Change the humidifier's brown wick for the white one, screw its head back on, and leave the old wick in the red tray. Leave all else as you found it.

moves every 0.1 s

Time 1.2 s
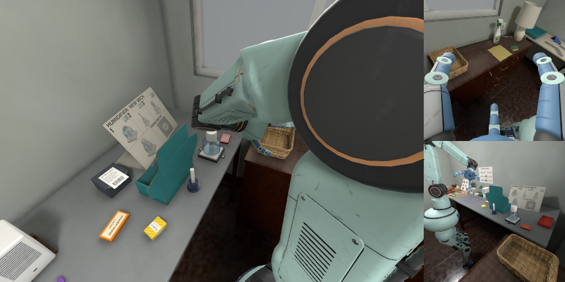C541 R548589359585542532521529407142t500418647i571541647m429541647e528516273 E457540

hold
E509501
E531505
E564510
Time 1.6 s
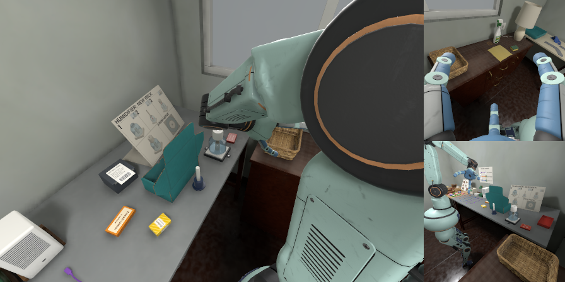C542 R557589355587542526515529405142t500418647i571541647m429541647e531516271 E461541

E597516
E623520
E638522
E639522
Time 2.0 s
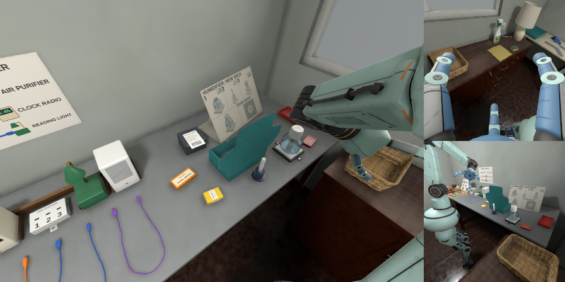C546 R614587309588542480466529411142t500418647i571541647m429541647e549514250 E491546

E627520
E603516
E568511
hold
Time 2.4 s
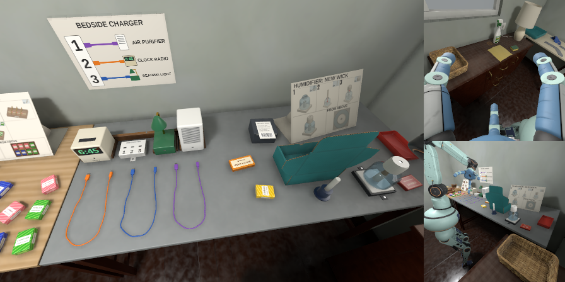C550 R638586255572542445432529433142t500418647i571541647m429541647e554512227 E515550

hold
hold
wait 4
B501499499
B502496496
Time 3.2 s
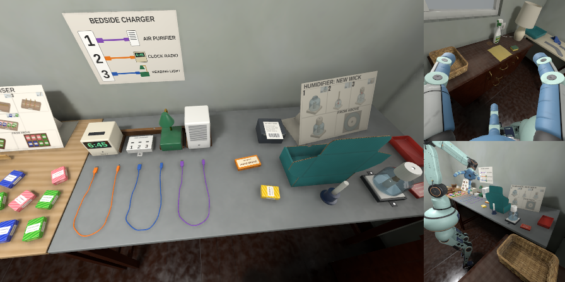C551 R639585251571542443430529435142t500418647i571541647m429541647e554512226 E517550

B504491491
B507487486
B509482482
B511478478
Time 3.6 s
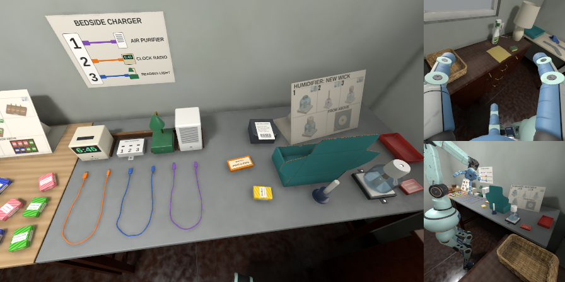C551 R639585251571542443430529435142t500418647i571541647m429541647e556512226 E517550

B512475474
B514472471
B515469468
B516467465
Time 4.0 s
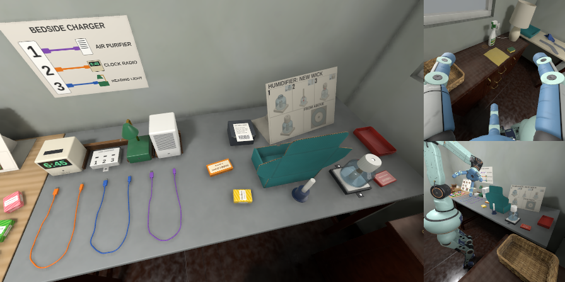C551 R639585251571542443430529435142t500418647i571541647m429541647e555512226 E517550

B517465463
B518463462
B518462461
B518461461
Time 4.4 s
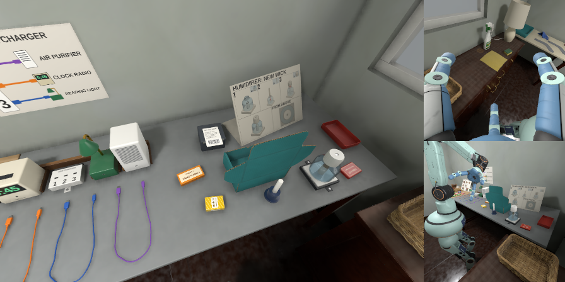C551 R639585251571542443430529435142t500418647i571541647m429541647e557512226 E517550

B518461461
B518463461
B518464462
B517465464
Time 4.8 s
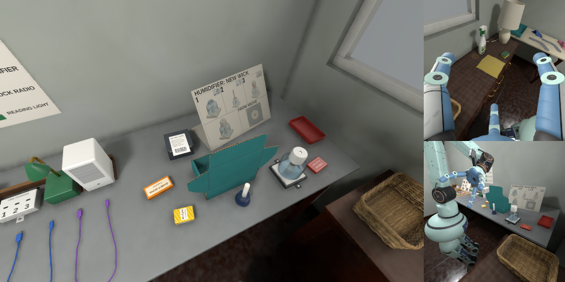C551 R639585251570542443430529435142t500418647i571541647m429541647e554512226 E517550

B516467466
B515470468
B514472471
B512476475
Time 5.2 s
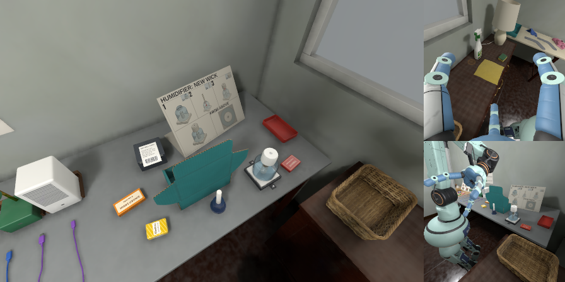C551 R639585251570542443430529435142t500418647i571541647m429541647e554512226 E517550

B510480479
B508484483
B506488488
B504492492
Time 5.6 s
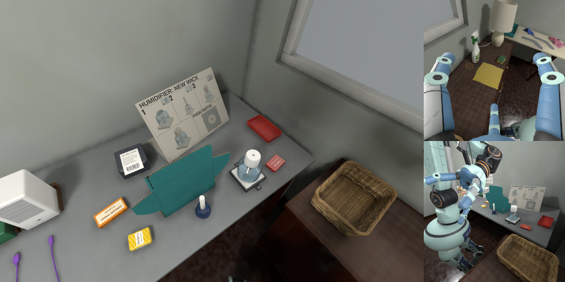C551 R639585251570542443430529435142t500418647i571541647m429541647e554512226 E517550

hold
hold
hold
R494502505506503497500t500509500i492495500m508495500
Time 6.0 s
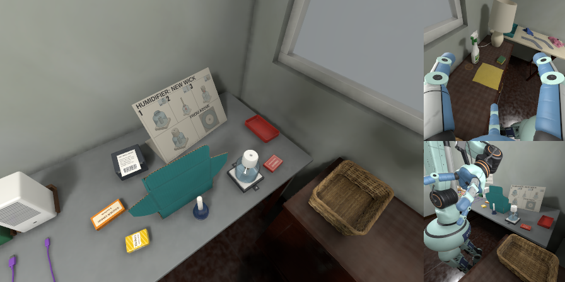C551 R639585251570542443430529435142t500418647i571541647m429541647e555512226 E517550

R490505510513507494500t500512500i490494500m510494500
R483508517520511490500t500511500i491495500m509495500
R476511522527516487500t500508499i491495499m509495499
R471513527533521485500t500506500i491495500m509495500
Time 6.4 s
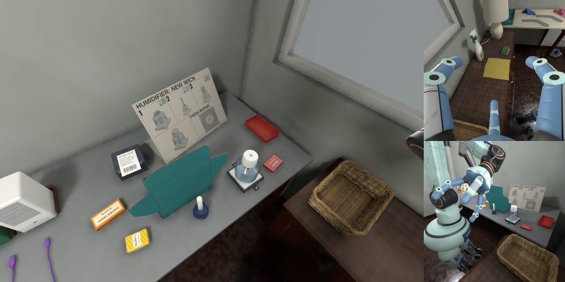C551 R633588257568547445427550454122t500431647i560535647m440535647e555513227 E517550

R467515531537525483500t500505500i491495500m509495500
R465516533538528482500t500506500i490494500m510494500
R464517533538530483500t500507500i490494500m510494500
R464517533538532484500t500508500i496498500m504498500
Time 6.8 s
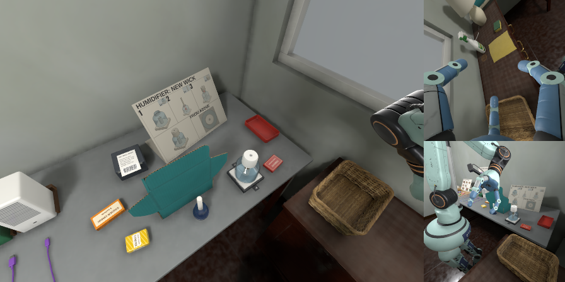C551 R616596272561562451442577526095t500440647i546527647m454527647e555513231 E517550

R465516533536534485500t500508500i496498500m504498500
R465517533535535487500t500508500
R465517534534536488500t500501500i494496499m506496499
R465517534533538488500t500511499i480488496m520488496
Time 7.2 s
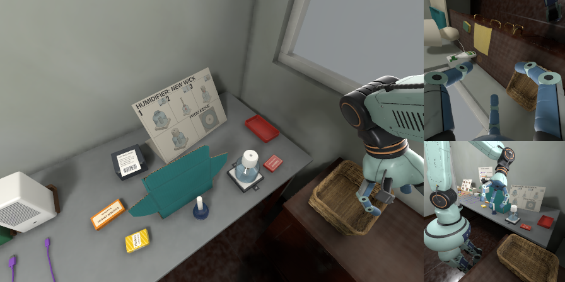C551 R600603286551575458486555582083t500449647i542524647m458524647e556514237 E517550

R465517533532540489500t500504500i495497500m505497500
R464517533530541491500t500501500i506504501m494504501
R464516533529542492500
R465517533528543493500
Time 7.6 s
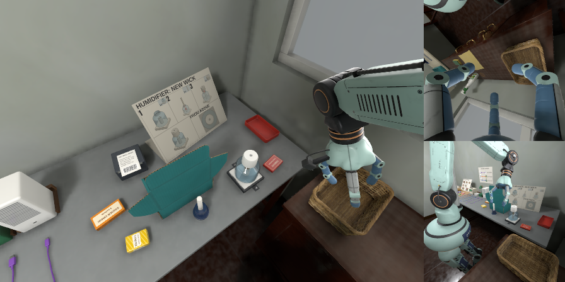C551 R584611300540585467547512588077t500452647i540523647m460523647e555517244 E517550

R465517533526544494500
R465517534525546495500
R465517534523546497500
R465517533521547498500
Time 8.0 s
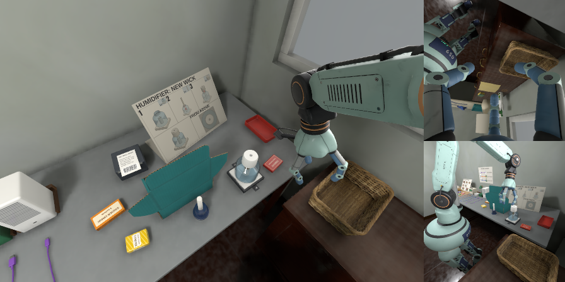C551 R568618315528593477591482537081t500452647i542525647m458525647e553520252 E517550

R465517533520548499500
R465517533519548500500
R465517533517549502500
R465517533515549503500
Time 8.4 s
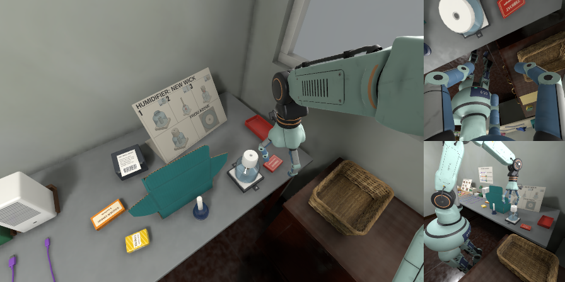C551 R552626329515598487591482462081t500451647i542525647m458525647e550524260 E517550

R466517532513547504500
R470515529511542505500
R476512524509535505500
R483508516506525504500
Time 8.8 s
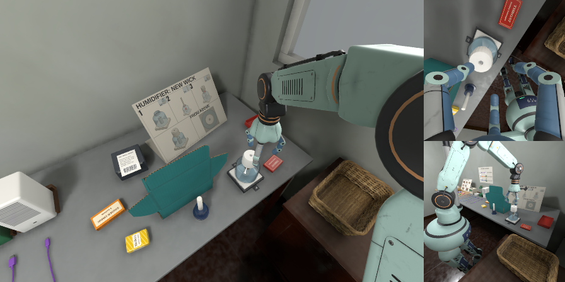C551 R538632341504600497551496414081t500451647i542525647m458525647e548528267 E517550

R489505511503517503500
R495503506502508502500
hold
hold
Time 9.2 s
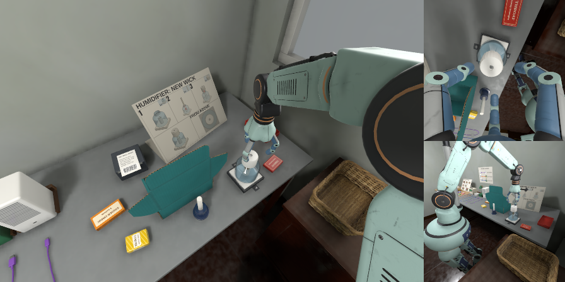C551 R535633344500600500537500407081t500451647i542525647m458525647e547529269 E517550

R500500499500500500500
hold
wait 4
R501500500
hold
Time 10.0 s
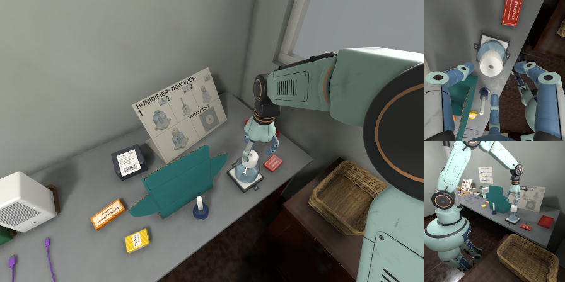C551 R535633344500600500537500407081t500451647i542525647m458525647e547529269 E517550

hold
hold
R499510503t500503500i496498500m504498500
R499521506t500514498i483490497m517490497
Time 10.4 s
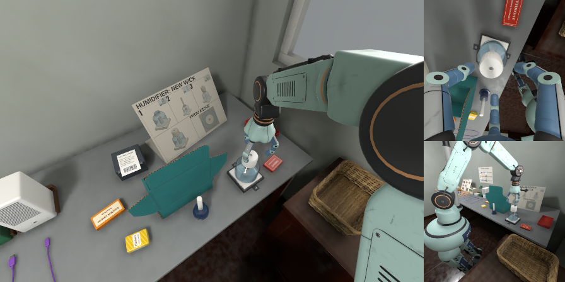C551 R535636345500600500537500407077t500453647i540523647m460523647e547530270 E517550

R499528506t500506499i493496499m507496499
R499529505t500517496i480488494m520488494
R499525502t500495501i506503501m494503501
R500518501i509505502m491505502
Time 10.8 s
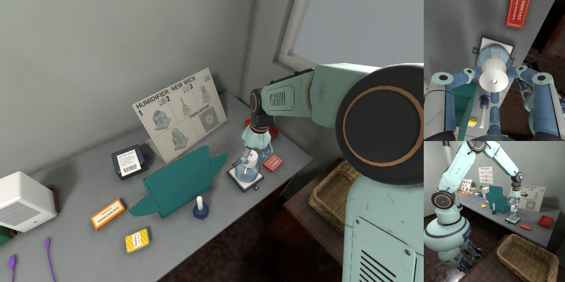C551 R535646347500600500537500407058t500461645i531518645m468519645e546534276 E517550

R500515500t500490502i512507503m489505503
Rt500496501i505503501m495503501
Rt500499500m499501500
Rt500501500
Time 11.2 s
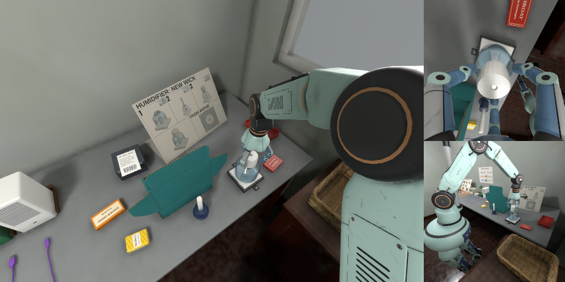C551 R535649346500600500537500407073t500455647i539522647m461523647e546536277 E517550

Ri499500500
hold
Rt500505500i496498500m504497500
Ri496497500
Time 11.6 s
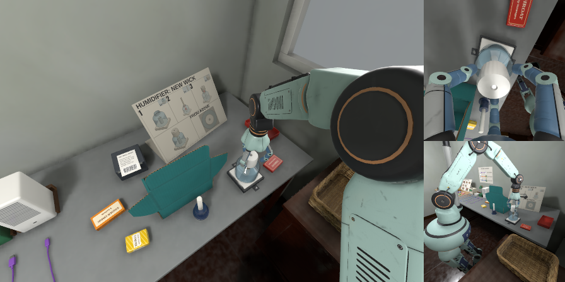C551 R535649346500600500537500407068t500459647i537521647m463521647e546535277 E517550

Rt500505500i496497500m504497500
Rt500505500i496497500m504498500
Rt500505500i495498500m504498500
Rt500505500i495498500m504498500
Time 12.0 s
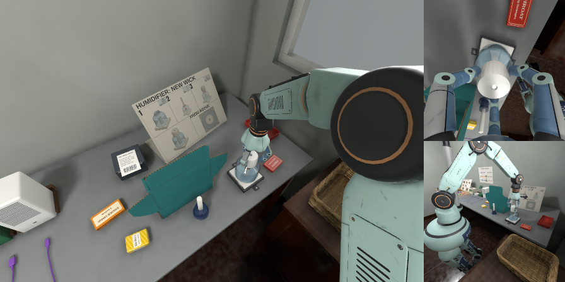C551 R535649346500600500537500407057t500464647i531518647m468519647e546535277 E517550

Rt500501500i495497500m504498500
Ri495497500m501499500
Rt500508498i492495498m508495498
Rt500521493i477487490m523487491
Rt500532486i465480479m536480480
Rt500533484i462478475m538478476
R500500500500492500500t500532485
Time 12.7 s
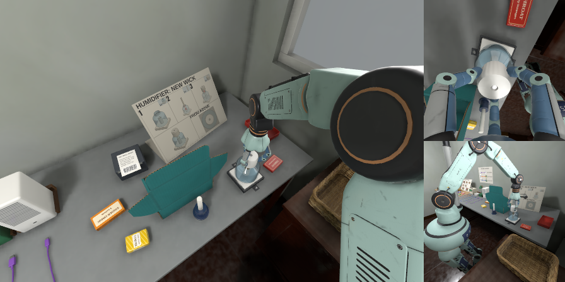C551 R535649346500600500537500407050t500468646i528517646m470517646e546535277 E517550

R500499500500477500500
R500499500500462501500i463478476
R500499500500452501500i467475478m542482477
R500499499500447500500i472473479m545486476
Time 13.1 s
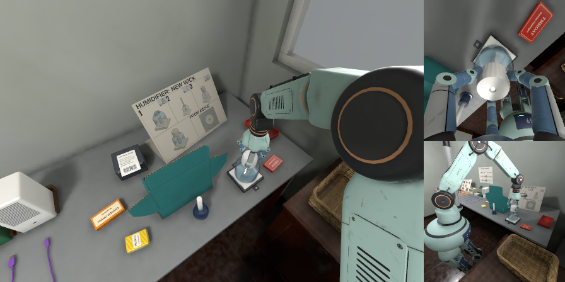C551 R534649347499600500577501436050t500468646i522520645m465512646e546536277 E517550

R500499498500445500500
R500499499500444500500i470473478m545484475
R500499500500445500500i466475477m541481476
R500499500500446500500
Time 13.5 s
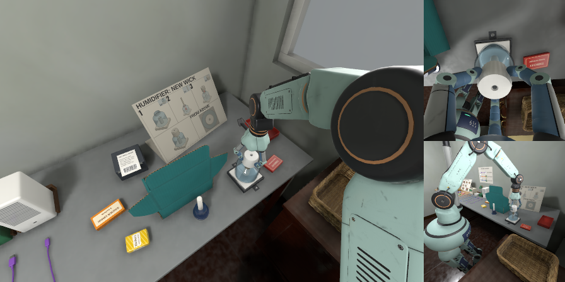C551 R534649346500600500599500513050t500468646i530515646m472518646e546535277 E517550

R501499500500446500500i462479476m537479477
R501499500500446500500
R501499500500445500500
R500500500500445500500
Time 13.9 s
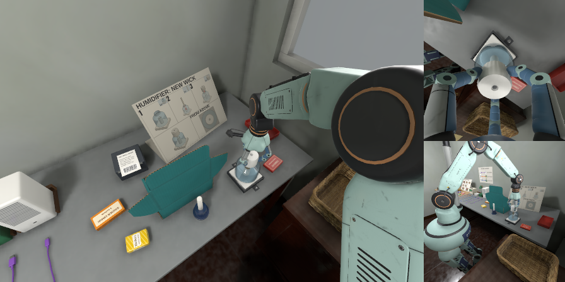C551 R535649346500600500558500581050t500468646i529516646m472518646e546535276 E517550

R500500500500446500500
R500499500500446500500i462479476m537478477
R501499501500446500500
R501499501500446500500
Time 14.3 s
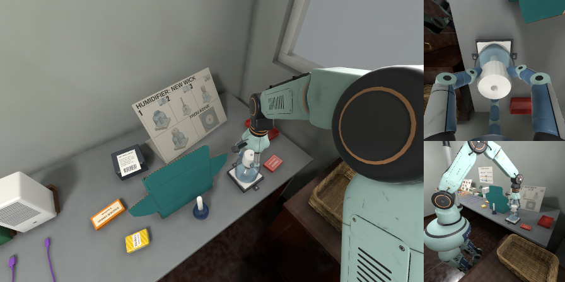C551 R535649346500600500481500598050t500468646i529516646m471517646e546535276 E517550

R500499500500446500500
R500500500500446500500
R500500500500446500500
R500499501500446500500
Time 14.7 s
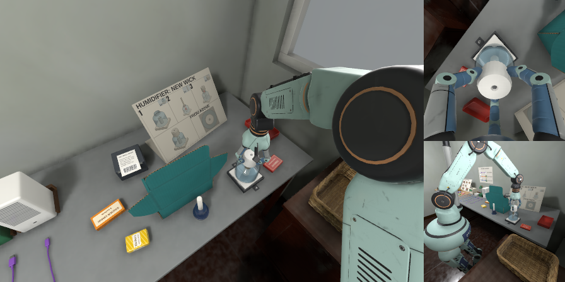C551 R535649346500600500415500553050t500468646i529516646m471517646e546535277 E517550

R500499501500446500500
R500499500500446500500
R500500500500446500500
R500499500500446500500
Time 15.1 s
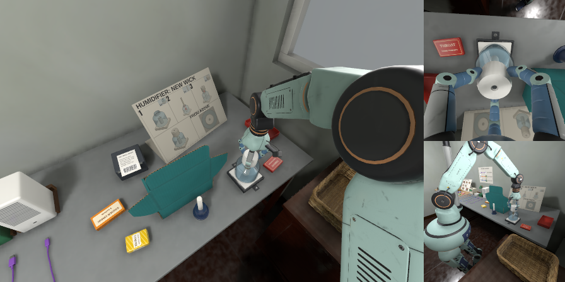C551 R535648346500600500403500475050t500468646i529516646m471517646e546535277 E517550

R500499500500446500500
R500499500500446500500
R500499500500446500500
R500499500500450500500i462479476
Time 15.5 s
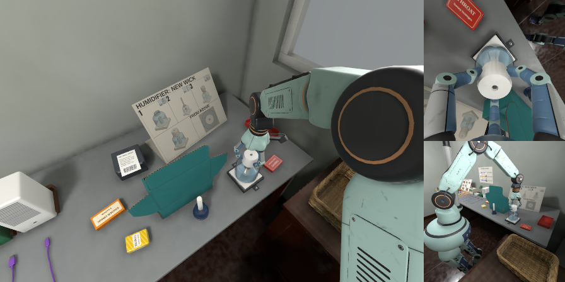C551 R535648346500600500452500412050t500468646i529516646m471517646e546535277 E517550

R500499500500457500500
R500499500500469500500
R500499500500485500500
hold
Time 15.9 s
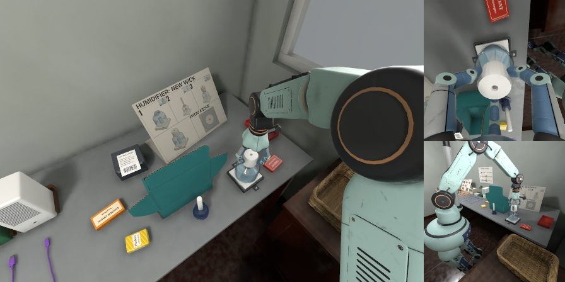C551 R534648346500600500496500400050t500468646i529517646m471517646e546535277 E517550

hold
R501500499500502500500t500524490i469483484m530483485
R501500499500503500500t500508498i489494497m511494497
R500499500500504500500t500499500i501501500m499500500
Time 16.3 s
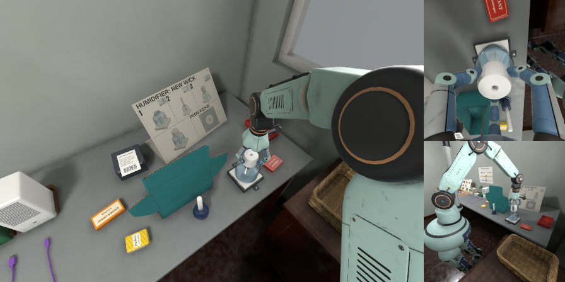C551 R535648346500600500494500400051t500467646i529517646m470518646e546535277 E517550

R500499500500508500500t500497500i502501500m498501500
R500500500500519500500t500495500i503502500m496502500
R500500500500532500500t500494500i505503500m495502500
R500500500500543500500i504503500
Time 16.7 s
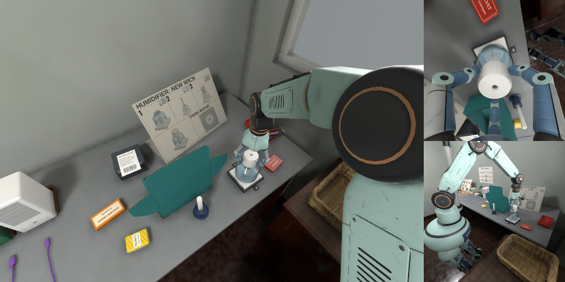C551 R535648346500600500466500406061t500462646i533519647m466520646e546535276 E517550

R500500500500550499500
R500500500500553499500m499500500
R500500500500553500500
R500500500500553500500
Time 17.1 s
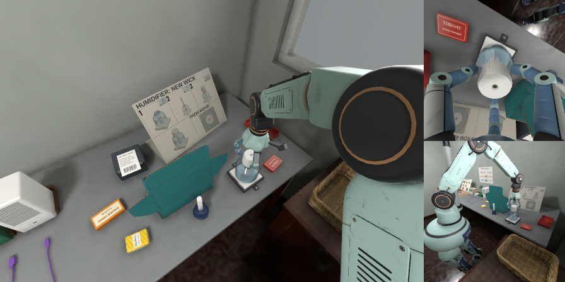C551 R535648346500600500410500456066t500459646i536521646m464521646e546535276 E517550

R500500500500553500500
R500500500500553500500
R500499500500554499500
R500499500500554499500
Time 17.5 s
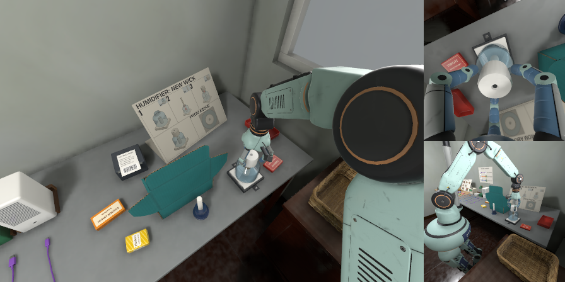C551 R535648346500600500406500535066t500459646i536521646m464520646e546535276 E517550

R500500500500553500500
R500500500500553500500
R500500500500553500500
R500500500500553500500
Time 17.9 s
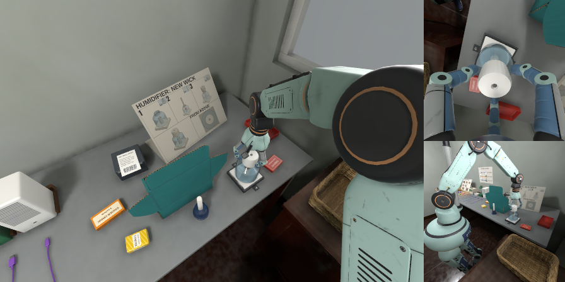C551 R535648346500600500451500587066t500459646i536521646m464520646e546535276 E517550

R500500500500554500500
R500500500500554500500
R500500500500553500500
R500500500500553500500
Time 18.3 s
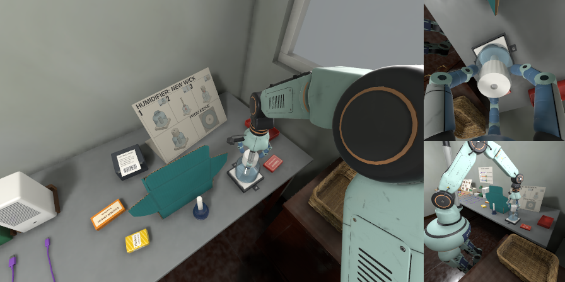C551 R535648346500600500539500592066t500459646i536521646m464520646e546535276 E517550

R500500500500553500500
R500500500500553499500
R500500500500553499500
R500500500500553500500
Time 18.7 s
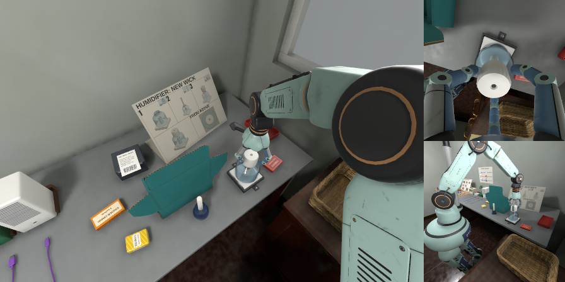C551 R535648346500600500593500536066t500459646i536521646m464520646e546535276 E517550

R500500500500553500500
R500499500500554500500
R500500500500554499500
R500500500500553499500
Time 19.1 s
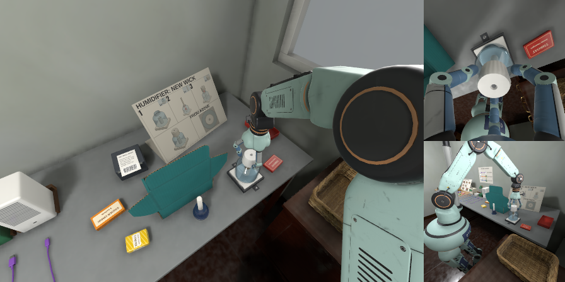C551 R535648346500600500591500458066t500459646i536521646m464520646e546535276 E517550

R499500500500552500500
R500500500500546500500
R500500500500538499500
R500500500500522499500
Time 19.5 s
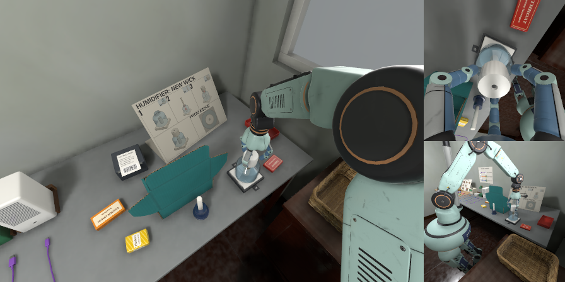C551 R535648346500600500543500410066t500459646i536521646m464520646e546535276 E517550

R500500500500508500500
hold
hold
R500500500500498500500t500504500i496498500m504498500
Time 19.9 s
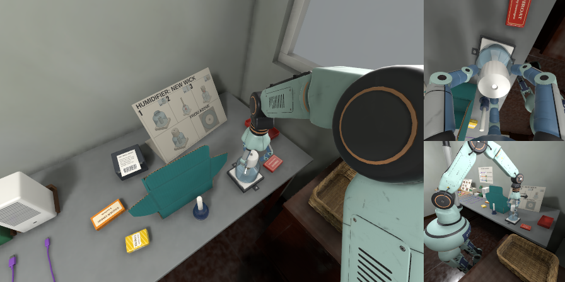C551 R535648346500600500537500407066t500459646i536521646m464520646e546535276 E517550

R500500500500497500500
R500500500500496500500t500504500i496497500m504498500
R500500500500496500500t500504500i496497500m504498500
R500501500500496500500t500504500i496497500m504498500
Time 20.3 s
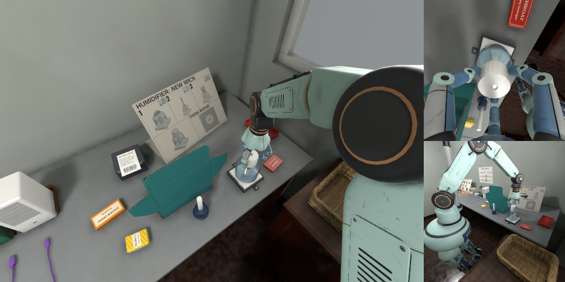C551 R535648346500600500541500409056t500464646i531518647m468518646e546535276 E517550

R500501500500497500500t500504500i496498500m499500500
R500501500500496500500t500505499i493496498m507496498
R500501500500492500500t500517494i478487491m523487491
R500501500500481500500t500528488i466480481m537480481
